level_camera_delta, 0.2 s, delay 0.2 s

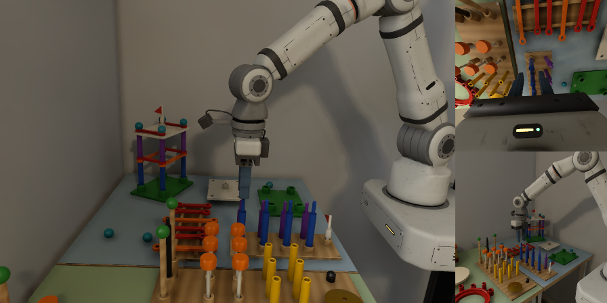R 46 284 660, 0 100 1, -1 -1 100, 31. Camera 433, 1 29 96, 100 -4 0

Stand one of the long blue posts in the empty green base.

R500529501
